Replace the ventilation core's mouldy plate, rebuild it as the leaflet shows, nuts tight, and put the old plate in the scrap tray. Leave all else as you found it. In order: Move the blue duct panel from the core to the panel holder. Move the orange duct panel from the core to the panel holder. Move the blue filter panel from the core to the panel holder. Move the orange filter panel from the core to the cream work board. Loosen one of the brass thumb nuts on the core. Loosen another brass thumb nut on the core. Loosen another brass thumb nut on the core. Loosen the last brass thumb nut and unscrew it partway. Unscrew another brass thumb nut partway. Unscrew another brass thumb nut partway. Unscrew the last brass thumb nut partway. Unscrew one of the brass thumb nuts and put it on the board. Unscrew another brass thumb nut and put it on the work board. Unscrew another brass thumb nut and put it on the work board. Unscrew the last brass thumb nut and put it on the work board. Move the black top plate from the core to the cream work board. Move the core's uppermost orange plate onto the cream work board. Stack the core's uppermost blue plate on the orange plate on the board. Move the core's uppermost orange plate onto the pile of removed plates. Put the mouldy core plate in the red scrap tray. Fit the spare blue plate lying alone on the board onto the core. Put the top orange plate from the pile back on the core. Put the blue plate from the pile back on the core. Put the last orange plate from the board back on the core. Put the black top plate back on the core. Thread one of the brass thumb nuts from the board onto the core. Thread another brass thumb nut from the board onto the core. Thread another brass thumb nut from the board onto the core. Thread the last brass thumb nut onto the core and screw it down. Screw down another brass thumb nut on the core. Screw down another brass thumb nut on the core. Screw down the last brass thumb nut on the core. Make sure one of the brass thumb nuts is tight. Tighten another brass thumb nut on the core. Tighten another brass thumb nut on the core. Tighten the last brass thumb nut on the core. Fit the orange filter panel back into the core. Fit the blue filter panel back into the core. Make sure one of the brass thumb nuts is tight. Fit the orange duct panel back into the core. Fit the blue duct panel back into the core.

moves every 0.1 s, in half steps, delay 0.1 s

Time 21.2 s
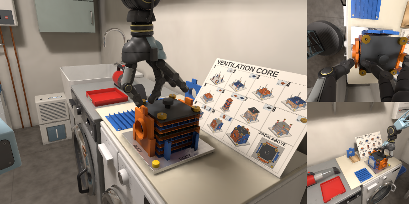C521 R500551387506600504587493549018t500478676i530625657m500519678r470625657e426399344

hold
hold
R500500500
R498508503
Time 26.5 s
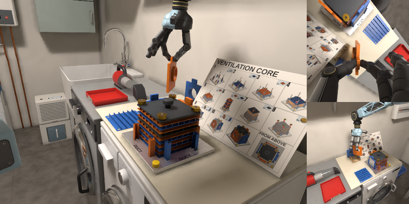C521 R530531460492600501405492529003t500486675i530595676m500513677r470597676e463422374

R577538547503426499500
R570536538503434499500
R558536531501440498500
R544536523502450497500
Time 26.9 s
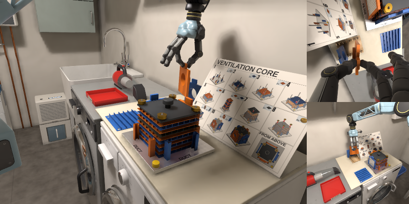C521 R545539470491600497403491476003t500486675i530595676m500513677r470597676e479440383

R530536515502462497500
R518534508501474498500
R508530502501486498500
R500524500
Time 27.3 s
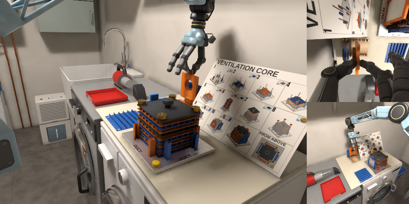C521 R551547473493600495413491452003t500486675i530595676m500513677r470597676e486450388

R498510499
R500500500500502500500
hold
hold
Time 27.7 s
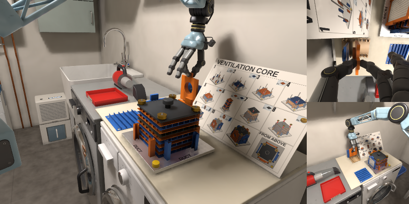C521 R551549473493600496413492451003t500486675i530595676m500513677r470597676e486451388

R501500498502500501500
R504502498501500503500
R505506496500500504500
R501508498
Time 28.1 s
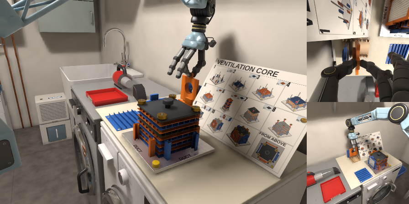C521 R552550473492600496413491451003t500486675i530595676m500513677r470597676e487452388

R500510500
R499510502
R500512500
R498510499
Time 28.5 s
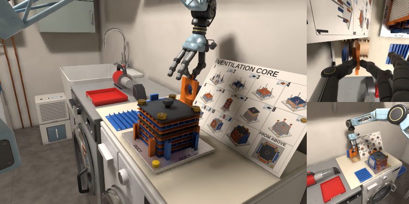C521 R552552473491600496413490451003t500486675i530595676m500513677r470597676e488453388

R498508499
R500508500
R502510501
R502510501
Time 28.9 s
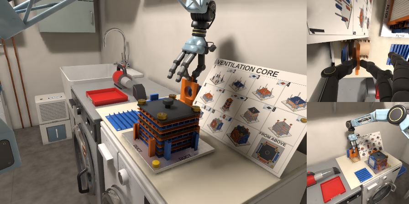C521 R552554473491599496413490451003t500486675i530595676m500513677r470597676e488454388

R502510501
R502508501
R502508501
R502510501
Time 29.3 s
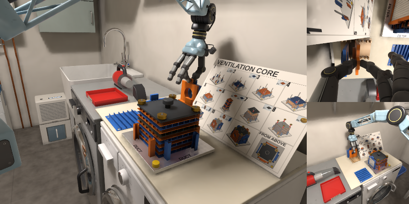C521 R552557473491600496413490451003t500486675i530595676m500513677r470597676e489455389

R502510501
R502510501
R500510500
R500510500
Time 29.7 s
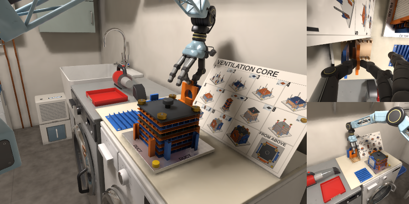C521 R552559473491600496413490451003t500486675i530595676m500513677r470597676e490457389

R501508498
R500498500
hold
R500500500
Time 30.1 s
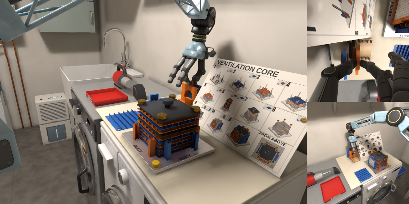C521 R552559473491600496413490451003t500486675i530595676m500513677r470597676e490457389

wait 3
Rt500518492m500473487r500499500
Rt500507497m500488495
Rt500499500m500499500r500501500
Rm500501500r500501500
hold
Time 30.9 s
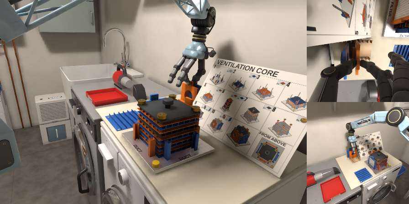C521 R552559473491600496413490451006t500485675i530595676m500514678r470597676e490457389

Rt500499500
Rt500498500m500501500
Rt500496499m500503499
hold
hold
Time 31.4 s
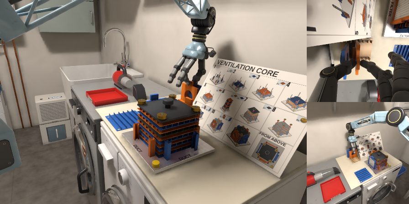C521 R552559473491600496413490451010t500483675i530595676m500516677r470597676e490457389

R500498500t500499500m500500501
R500482500m500499500
R498462499t500499501i500508496m500500501r500508496
R498454496500510500500i500517491r500515491
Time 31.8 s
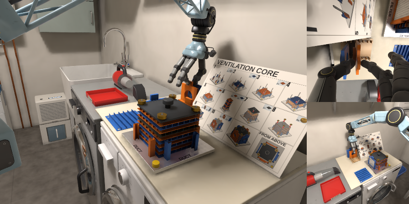C521 R552558473491600496413490451014t500481674i530595676m500518677r470597676e490457389

R499458495500524500500t500498501i500517490m500501501r500515491
R490466485500550500500i500516489m500501500r500513491
R477474473500576500500i500513490r500512491
R468480463500590500500i500511491r500510492
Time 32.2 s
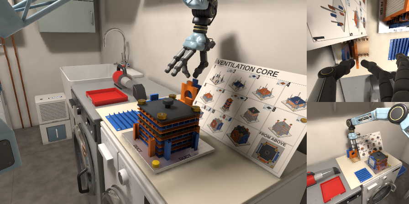C521 R552550472491600498405490469016t500479675i530613666m500519678r470613667e487451387

R468486459500592500500i500507494r500508493
R468490459499594502500i500504497
R467490458499596502500
R467492458500594500500
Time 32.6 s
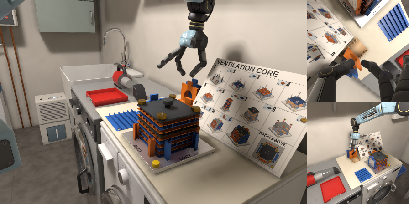C521 R545547464492600504407491537017t500479675i530624657m500519678r470623658e478437381

R467494458500592500500
R467496458499592502500
R468496459499592502500
R467496460499592502500
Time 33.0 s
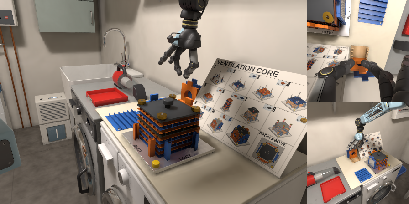C521 R538546454496600509453491588017t500479675i530625657m500519678r470624657e466425377

R466496462499590502500
R468498463499588502500e439470506
R469498461499586502500
R468498463497584501500
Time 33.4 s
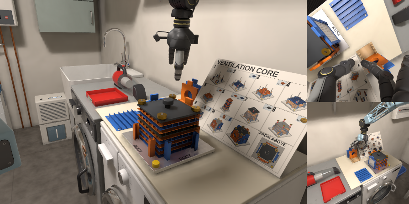C521 R531545446502600509519490598017t500479675i530624657m500519678r470624657e453417376

R471498462497584501500
R470500464499584502500
R469500466499584502500
R470502464499584502500
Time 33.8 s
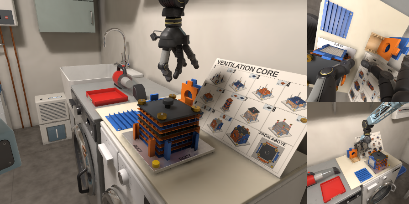C521 R525545438506600507574491567017t500479675i530624657m500519678r470624657e442412377

R470502464497584501500
R470502464497584501500
R470502464499584502500
R472502465499584502500
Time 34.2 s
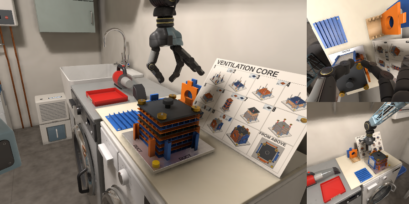C521 R519545430508600501599492510017t500479675i530624657m500519678r470624657e433410378

R472504465499586502500
R470508464499588502500
R472512465499588502500
R475514467499584502500e474504522
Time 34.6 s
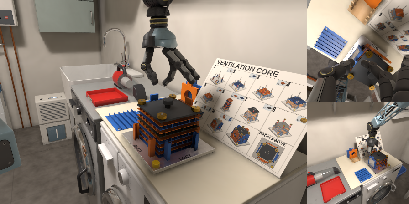C521 R512546422507600497585493448017t500479675i530624657m500519678r470624657e426409379

R483520478499564502500
R492524493499540502500
R499518497498520499500
hold
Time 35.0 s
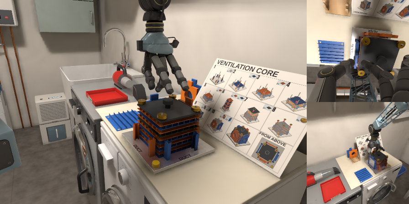C521 R509550417504600494551493414017t500479675i530624657m500519678r470624657e423410383

R498500499500500500500
hold
R502502501
R500514504
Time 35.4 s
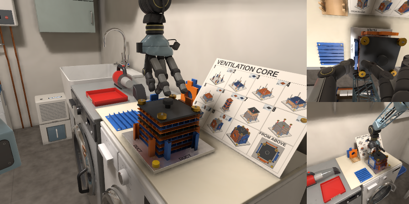C521 R509551417504600494548493412017t500479675i530624657m500519678r470624657e423410384

R500528507499498502500
R501532505
R502528501
R499516497
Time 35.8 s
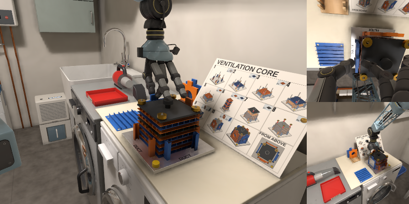C521 R509556418503600493549493413017t500479675i530624657m500519678r470624657e425413387

hold
Rm500501501
hold
Rt500501500m500500501
Rt500504500m500497500
Rm500496500
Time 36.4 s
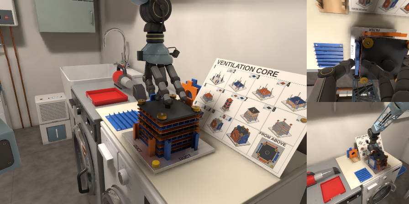C521 R509557418503600494549493413016t500479675i530624657m500519678r470624657e425413388

Rt500504500m500496500
Rt500504500m500496500
Rt500504500m500496500
Rt500504500m500496500
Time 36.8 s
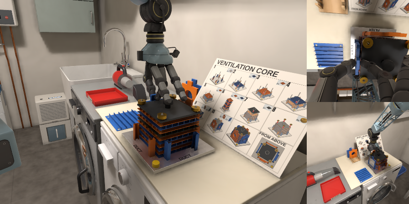C521 R509557418503600493549493413009t500483676i530624657m500516678r470624657e425413388

Rt500502499m500496499
Rt500510496i500497502m500483493r500495504
Rt500517491i500494505m500472485r500493506
Rt500521490i500493506m500468483r500492506
Rt500521490i500492506r500492506
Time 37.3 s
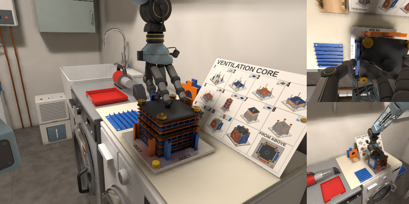C521 R509558418503600493549493413004t500486675i530621660m500513677r470621660e425413388

Ri500492506r500492506
Ri500492506r500492505
Ri500492505r500492505
Ri500492505r500492505
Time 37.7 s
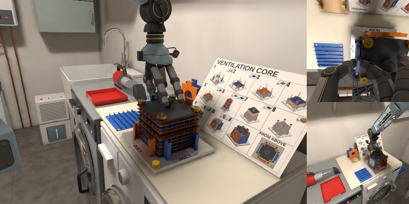C521 R509558418503600494549493413003t500486675i530612667m500513677r470611667e425413388

R500498500i500494504r500492505
R500482500i500493504r500492505
R500460500i500495503r500492504
R500436500i500498501
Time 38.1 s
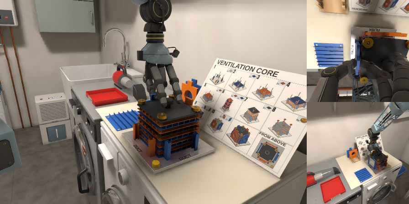C521 R509556418503600494549493413003t500486675i530604673m500513677r470601673e425413388

R501420498i500498500
R500410500i500499500r500497501
R501406498i500498501r500498501
R501412498i500495502
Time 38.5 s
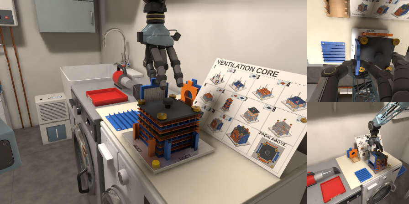C521 R509540418503600494549493413003t500487675i530599674m500513677r470596676e420407379

R502422501
R502438501499494502500
R500452504499486502500
R495470516500462500500
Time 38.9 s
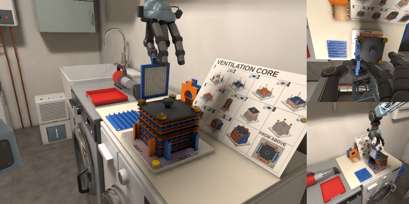C521 R509523418503600494550493414003t500487675i530595676m500513677r470594676e417403370

R491484532500438500500
R489496542500420500500
R490504550500412500500
R492508551500410500500
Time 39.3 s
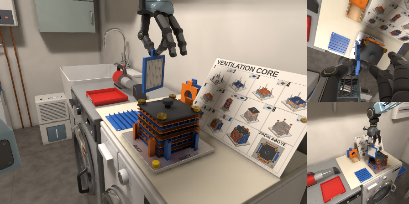C521 R507519424505600496581493441003t500487675i530594676m500513677r470594676e417402367

R492510551503412499500
R495512548503414499500
R499512546502416501500
R501512547502416501500
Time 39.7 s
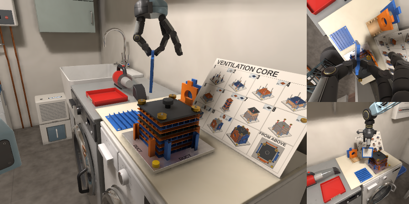C521 R506521435507600500600493503003t500487675i530594676m500513677r470594676e419403369

R505514547503416499500
R509514544503416499500
R513514545501416498500
R516514544500416500500e532518525
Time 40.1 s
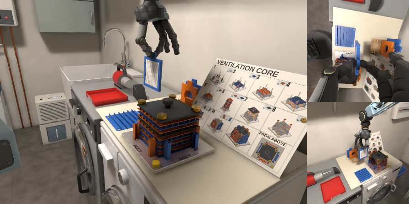C521 R506524445505600505578493562003t500487675i530594676m500513677r470594676e425406372

R519514543502418501500
R524516539503418499500
R527516537503416499500
R531516534503416499500
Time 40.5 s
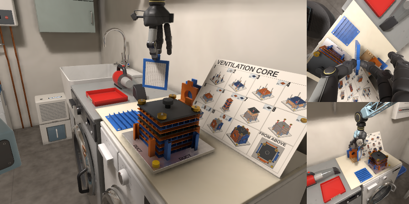C521 R510528455501600507527493596003t500487675i530594676m500513677r470594676e433410377

R534516533502416501500
R536516530501416498500
R539518529501414498500
R540518528503414499500
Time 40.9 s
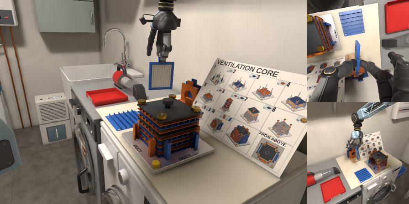C521 R517531462497600506465493593003t500487675i530594676m500513677r470594676e445416381

R544520523502414501500
R544520521500412500500e554540518
R545520519501412498500e553542517
R545520519503410499500e555544513
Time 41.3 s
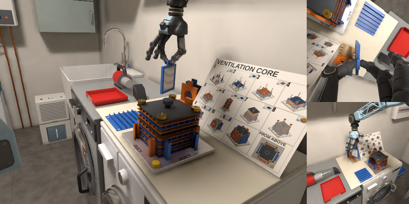C521 R526535467493600503415492553003t500487675i530594676m500513677r470594676e458425385

R547522515503410499500
R545526514503410499500
R537530512501416498500
R528532507501428498500
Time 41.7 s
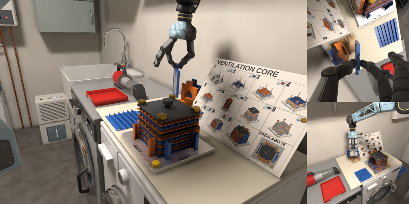C521 R536540471492600499401492488003t500487675i530594676m500513677r470594676e470435388

R516532505501448498500
R506530501501476498500
R502524501
hold
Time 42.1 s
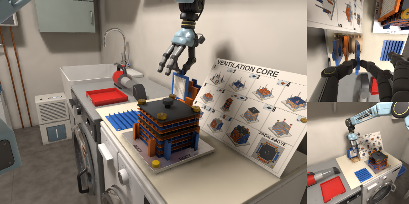C521 R540547472493600496413492451003t500487675i530594676m500513677r470594676e476441389

hold
R498498499
hold
R500502500499500502500
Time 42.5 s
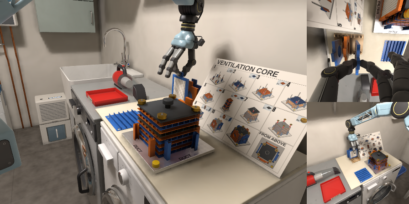C521 R540549472493600497413493452003t500487675i530594676m500513677r470594676e476441389

R503504499500500504500
R504508498
R502508497
R498508499
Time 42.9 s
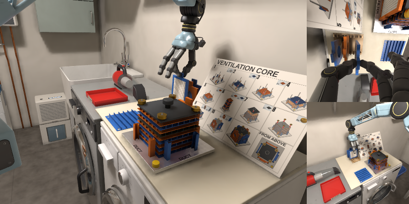C521 R540550472491600496413491452003t500487675i530594676m500513677r470594676e477442389

R499510502
R500512500
R500510500
R500510500
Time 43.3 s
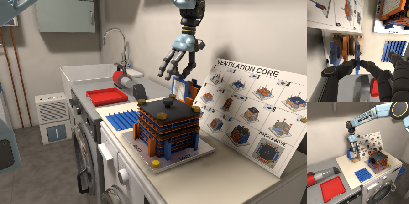C521 R540552472491600496413491452003t500487675i530594676m500513677r470594676e478443390

R500510500
R500512500
R500510500
R498510499
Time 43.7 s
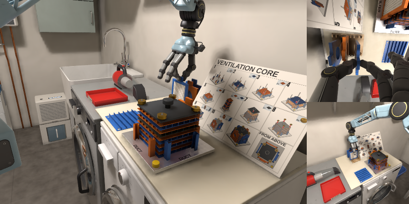C521 R540554472491600496413491452003t500487675i530594676m500513677r470594676e478444390

R498510499
R500510500
R500512500
R500512500
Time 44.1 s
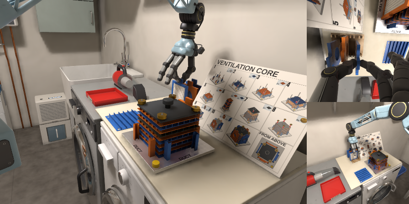C521 R540557472491600496413491452003t500487675i530594676m500513677r470594676e478444390

R500510500
R500510500
R498510499
R498508499
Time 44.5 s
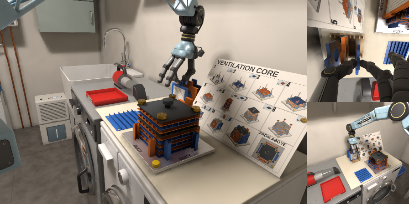C521 R540559472491600496413491452003t500487675i530594676m500513677r470594676e479445391

R500500500
hold
R500500500
hold
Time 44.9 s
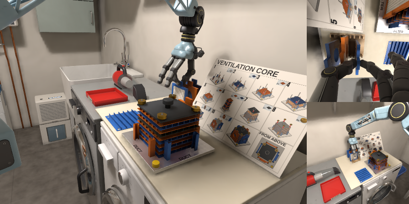C521 R540560472491600496413491452003t500487675i530594676m500513677r470594676e479445391

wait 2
Rt500514494m500477490
Rt500504499m500493498
Rt500499500m500500501
Rm500500499
Rt500499499m500500499
Rm500500499
Rt500497500m500503500
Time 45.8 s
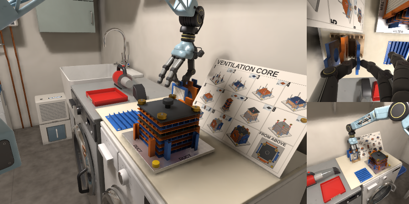C521 R540559472491600496413491452007t500485675i530594676m500515677r470594676e479445391

Rt500497500
Rt500497500
Rm500500499
R500496500t500499500m500499500
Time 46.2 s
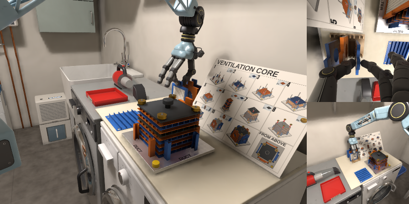C521 R540560472491600496413491452013t500482675i530594676m500518677r470594676e479445391

R500478500m500499500
R499462497t500499500i500510495m500500501r500510495
R500456493t500498501i500519489m500501501r500519490
R498462483i500520488m500502501r500523486
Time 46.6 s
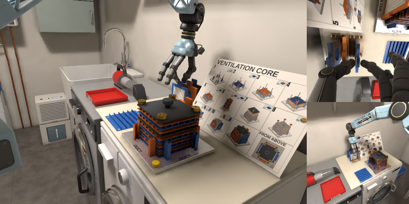C521 R540555472492600497413491452013t500481675i530596675m500517677r470596676e478444390

R499470465t500498501i500519487
R500474444i500513491r500510492
R500480424i500508494r500507494
R497486410t500499500i500504497r500506495
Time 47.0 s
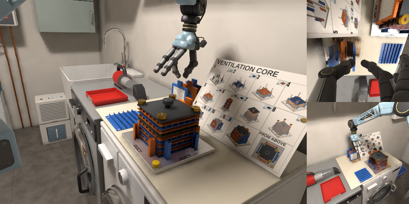C521 R540549464492600497413491452016t500479676i530620660m500519678r470619662e476437384

R495488400498500499500
R496488396i500501499
R498492395
R498496395500500500500i500501499
